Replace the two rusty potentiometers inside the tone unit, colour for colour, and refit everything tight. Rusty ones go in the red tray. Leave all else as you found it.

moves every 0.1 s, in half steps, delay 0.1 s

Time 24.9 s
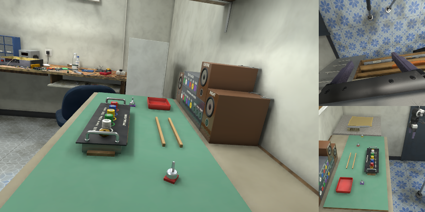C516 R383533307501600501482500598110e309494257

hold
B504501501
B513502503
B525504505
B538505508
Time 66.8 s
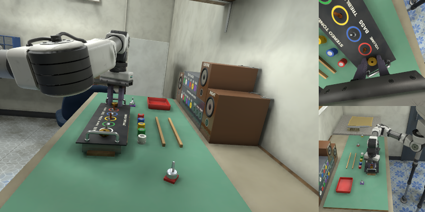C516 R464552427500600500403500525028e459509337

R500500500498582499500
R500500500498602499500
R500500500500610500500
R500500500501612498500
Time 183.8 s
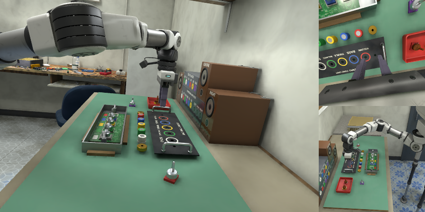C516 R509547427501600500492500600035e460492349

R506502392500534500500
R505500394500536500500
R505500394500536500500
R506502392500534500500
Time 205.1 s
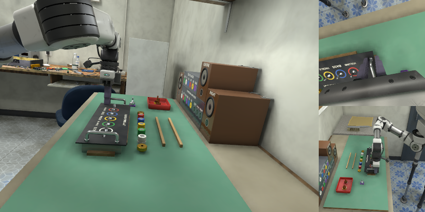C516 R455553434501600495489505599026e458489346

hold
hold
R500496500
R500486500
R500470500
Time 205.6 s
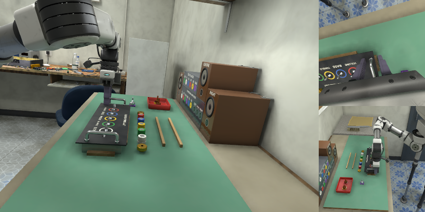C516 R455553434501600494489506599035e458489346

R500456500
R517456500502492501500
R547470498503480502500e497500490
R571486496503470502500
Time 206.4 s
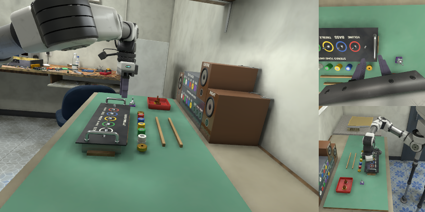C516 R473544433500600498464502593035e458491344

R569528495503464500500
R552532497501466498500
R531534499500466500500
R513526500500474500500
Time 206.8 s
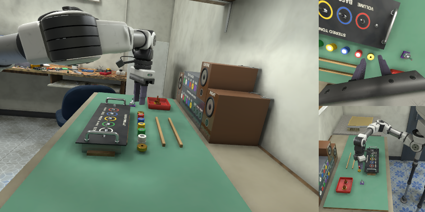C516 R487549432500600500442500581035e460497345

hold
R500502500
hold
hold
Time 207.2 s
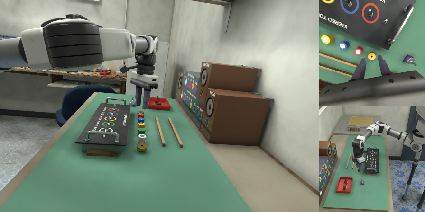C516 R489553432500600500433500574035e461500346

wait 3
R500512500
R500524500500498500500
R500528500
R500526500
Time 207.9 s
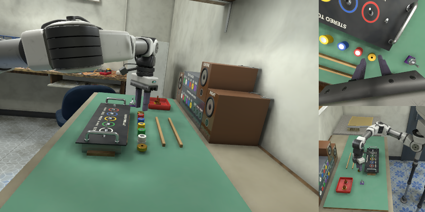C516 R489555432500600500432500574035e461501346

R500522500
R500516500
R500508500
hold
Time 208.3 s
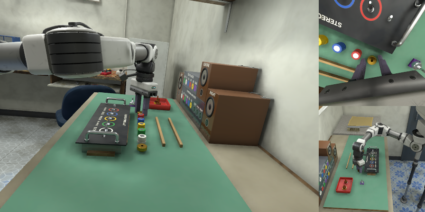C516 R489560432500600500432500573035e461503345

hold
R500500500500500500465
hold
hold
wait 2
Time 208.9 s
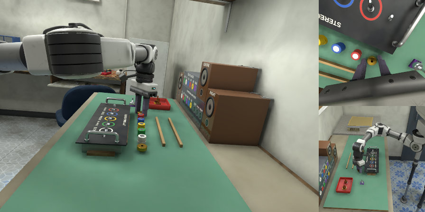C516 R489560432500600500432500573026e461503345

hold
hold
R500492500
R497484500500498500500
R491466498500486500500
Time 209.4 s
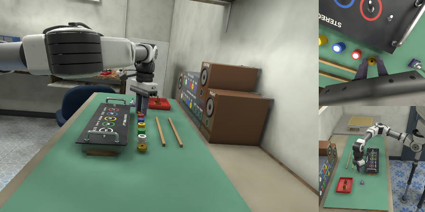C516 R489559432500600500432500573024e461503345

R478452496500474500500
R456440492500468500500
R431438488500466500500
R420448487500464500500
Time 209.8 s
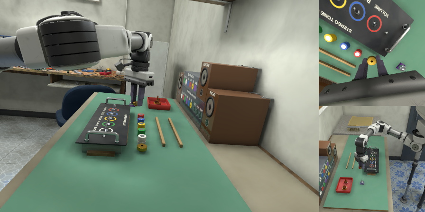C516 R482548431500600500420500559024e460499344

R420464487500466500500
R433486489499466502500
R453500492499468502500
R475504496499480502500
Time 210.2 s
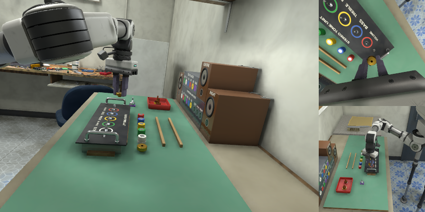C516 R467542429500600500407500537024e457496339

hold
hold
hold
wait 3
R500512497
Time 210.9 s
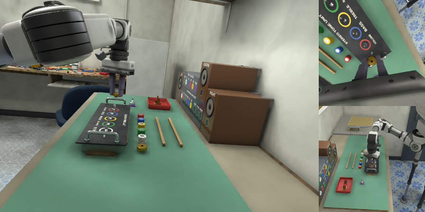C516 R465543428500600500405500532024e457496338

R498522496
R498528496
R500526497
R500524497
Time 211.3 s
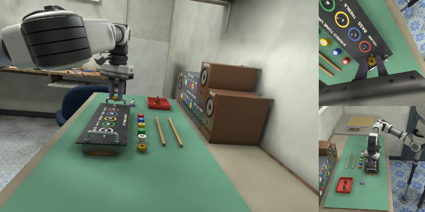C516 R465547428500600500405500532024e457498337

R498520499
R500518500
R500516500
hold
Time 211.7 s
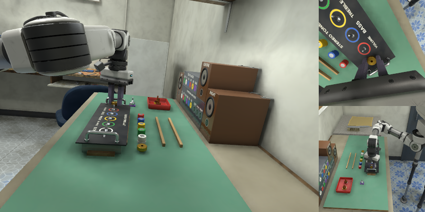C516 R464551427500600500405500532024e457501337

hold
R502508501500538500500
R500508500500578500500
R500508500500602500500
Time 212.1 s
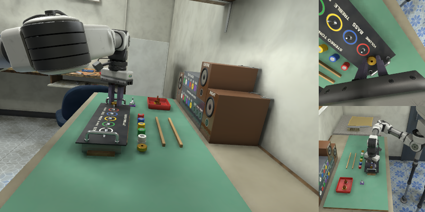C516 R464551427500600500412500548024e457500337

R500508500500612500500e490464497
R500506500500616500500e490464500
R500506500498614499500
R500506500498614499500
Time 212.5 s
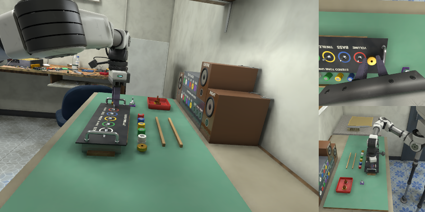C516 R465551427500600500474500597024e455494336

R499506502500616497500
R499506502500616500500e496486502
R499506502500614500500e500502500
R500506503500614500500
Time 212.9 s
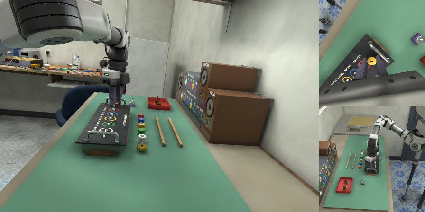C516 R465551427500600500554500584024e454488337

R500506503500616500500e502504501
R500506503501616498500e503506500
R500506503501614498500e503508500
R500506503501614498500e502504501
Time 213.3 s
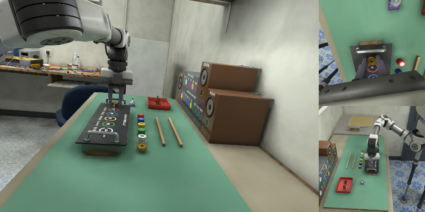C516 R464551427500600500599500517024e454488337

R500506503501616498500
R502504504500616497500e503506502
R502504504498614499500
R502504504501614498500e500498503
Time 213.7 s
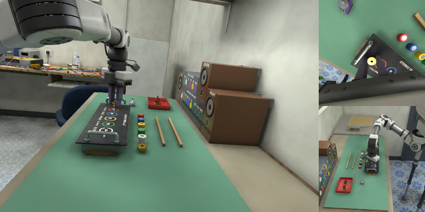C516 R464552427500600500579500438024e453488336

R503504502500616497500e503506500
R503504502500616497500
R503504502501616498500e503508502
R503504502500616497500e503506500
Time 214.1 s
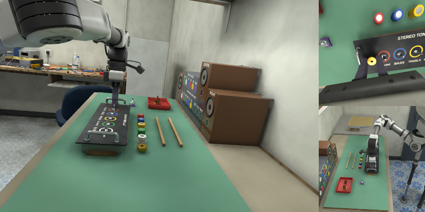C516 R464552427500600500507500400024e453487337

R503504502498614499500e500496503
R503504502500614500500e502504501
R502504501501614498500e500500500
R503504500498610499500
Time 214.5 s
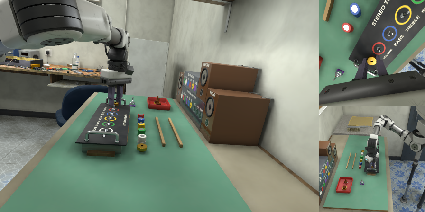C516 R464552427500600500431500428024e454488337

R503504500498596499500
R503504500500560500500
hold
hold
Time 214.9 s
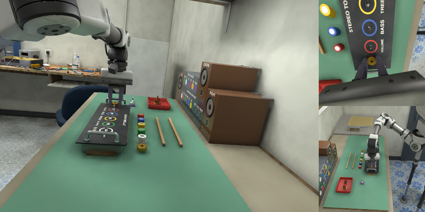C516 R464552427500600500403500475024e452484337

hold
R502504501500500500510
R502504501500500500505
hold
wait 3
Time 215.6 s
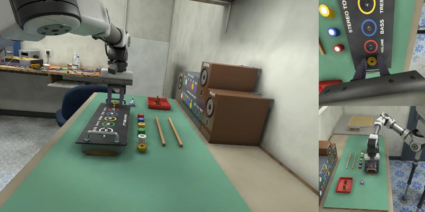C516 R465552427500600500403500475029e452484337

R498498499500480500500
R500498500500444500500
R501500498500414500500
R500500500500396500500
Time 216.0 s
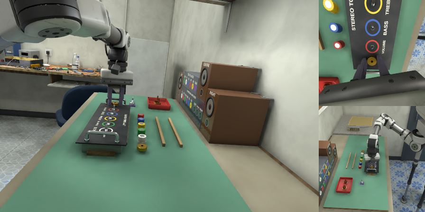C516 R464552427500600500409500458029e453485337

R500500500500390500500e512540497
R500500500500388500500
R502500501500386500500
R500500500500386500500
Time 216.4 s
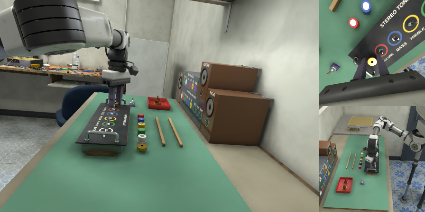C516 R465552427500600500466500406029e455493336

R500500500499386502500
R500500500499386502500
R500500500500386500500
R500500500502386501500e507536500
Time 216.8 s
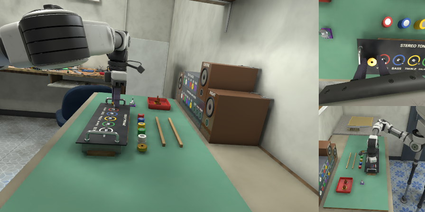C516 R465552427500600499547500412029e457499337

R500500500502386501500
R500500500499386502500
R500500500500386500500
R500500500500388500500e498494499
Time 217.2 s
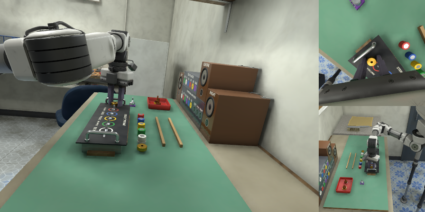C516 R465552427500600500597500476029e458505337

R500500500500388500500e497484500
R500500500500386500500
R500500500499386502500
R500500500499386502500e500498500
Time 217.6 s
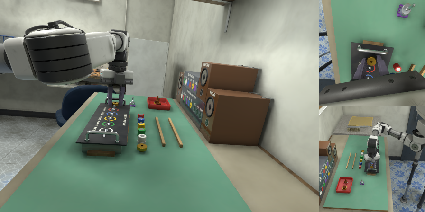C516 R465552427500600500583500555029e458505337

R500500500500386500500e497486498
R500500500500386500500
R500500500499386502500
R500500500499386502500e500498500
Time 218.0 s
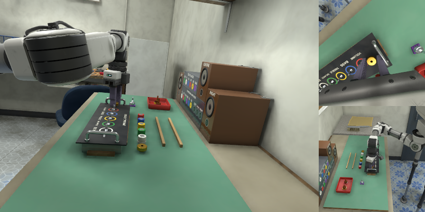C516 R465552427501600500515500599029e458505337

R500500500500386503500e497486498
R500500500500388500500
R500500500500392500500
R500500500500400500500
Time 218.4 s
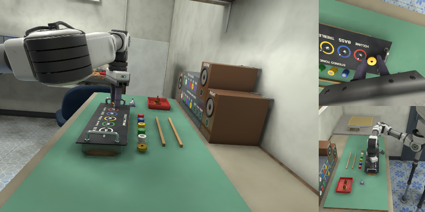C516 R465552427500600500437500577029e458505337

R500500500499426502500
R500500500500464500500
R500500500500490500500
hold
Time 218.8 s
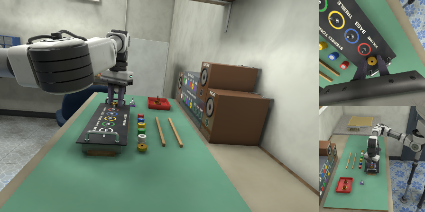C516 R465552427500600500406500535029e459508337

hold
R500500500500500500471
hold
hold
hold
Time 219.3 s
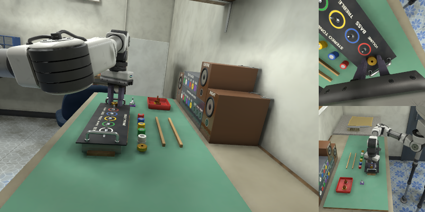C516 R464552427500600500406500534027e459508337

R502500501
hold
R502500501500520500500
R502500501500556500500
R500500500501588498500
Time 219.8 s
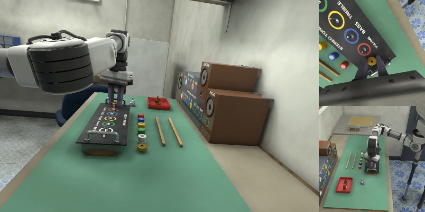C516 R464552427500600500408500539024e459508337

R500500500501604498500
R500500500500612500500
R500500500500614500500
R500500500500614500500
